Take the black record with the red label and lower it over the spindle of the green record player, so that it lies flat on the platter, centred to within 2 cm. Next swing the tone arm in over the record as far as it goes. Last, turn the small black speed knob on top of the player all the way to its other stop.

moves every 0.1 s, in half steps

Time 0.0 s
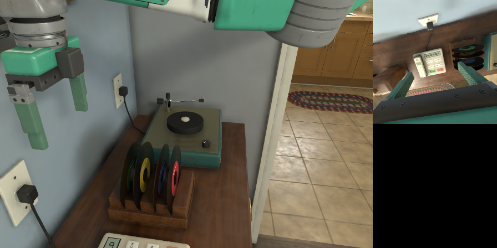C530 R451558349500600500516500599110e537509346

hold
B495500500
B484500500
B468500500
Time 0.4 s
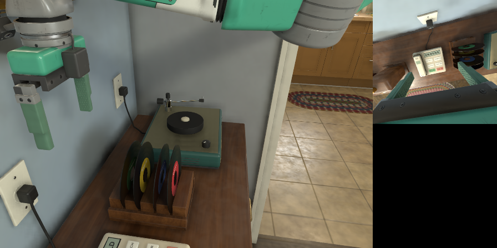C530 R453558349500600500516500599110e540509346

B454500500
B444500501
B441500501
B442500500
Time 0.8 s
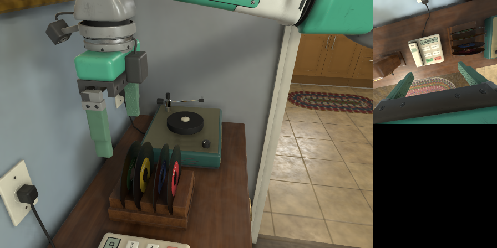C530 R475558345500600500516500599110e561509342

B448500500
B458500500
B474500500
B490500500
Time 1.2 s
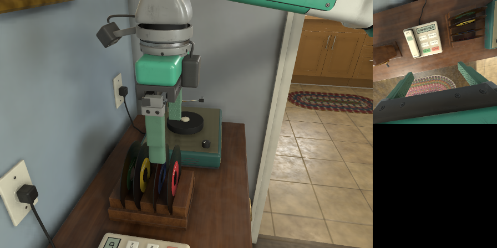C530 R493558342500600500516500599110e579509339

hold
hold
hold
hold
hold
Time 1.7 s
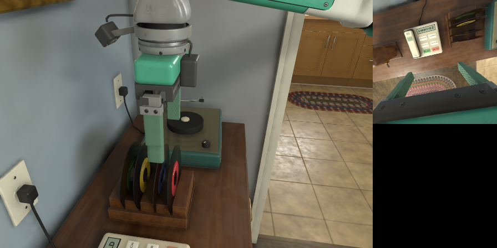C530 R492558342500600500516500599110e578509339

R500508511500490500495
R499518525500476500482
R501532545499460499500
R502542558499446499486
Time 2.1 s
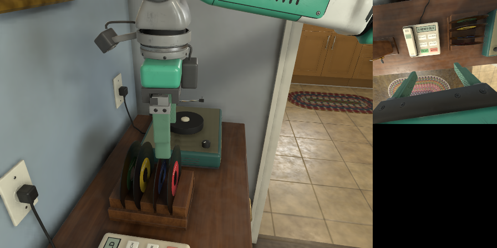C530 R493561347500600500500500600092e578512341

R500548568499438499500
R500548568499436499487e493538522
R499548569500436500500e491534522
R499548569500436500487e490534525
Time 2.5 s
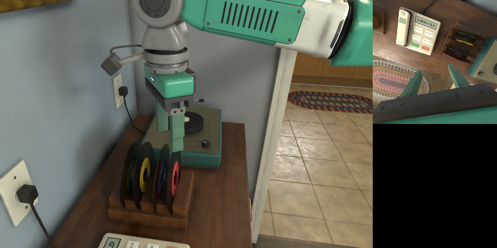C530 R493570359501600499462501592065e577520345

R501550569499434499500e490538531
R500550571499434499486e490538534
R501550569497436500500
R500548568499436501488
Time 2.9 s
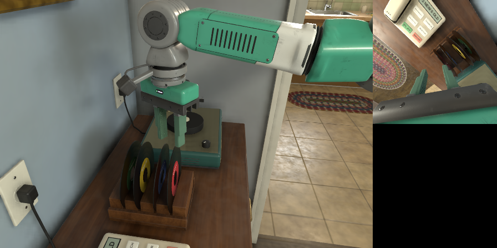C530 R493580374503600499424503565038e574527352

R500546568500436500500
R500546565500440500494
R499536552500452500500
R500526535500468500500e494512520
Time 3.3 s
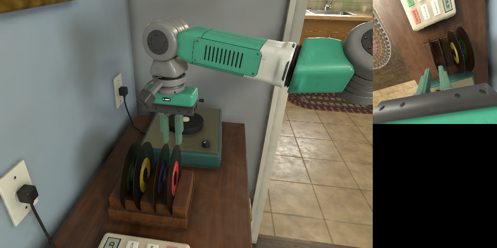C530 R493590387503600499404503527020e573535360

R499512517500484500500
R500502506500494500500
hold
hold
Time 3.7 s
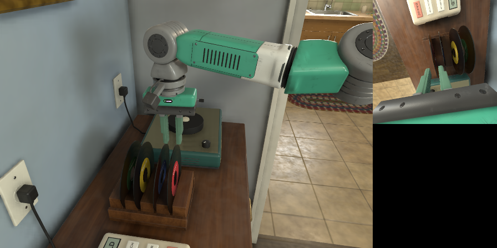C530 R493592390504600500401504515020e572535361

R501520499
R503538497
R504546499500502500500
R501540499
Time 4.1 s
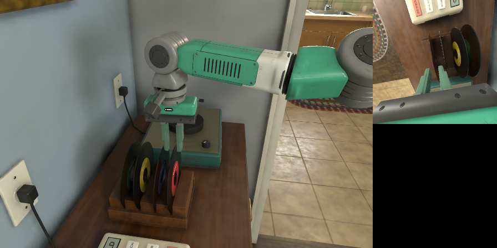C530 R493597390504600500401504516020e573537362

R501528499
R499514499
hold
R500502500
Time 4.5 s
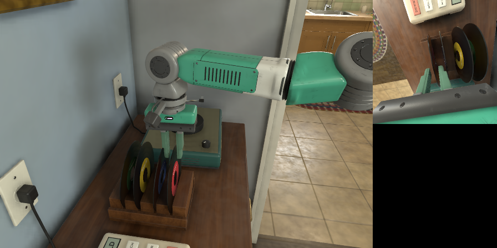C530 R493602390504600500401504516020e573539363

hold
R500500500500500500480
hold
hold
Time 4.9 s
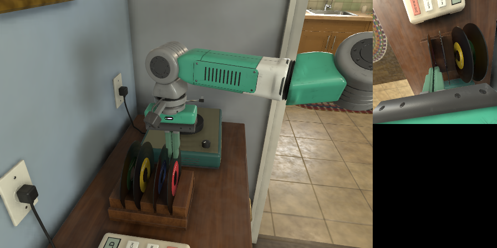C530 R493602390504600500401504516001e573539363

hold
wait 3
R500484500
R500462500
R497428500e492470483
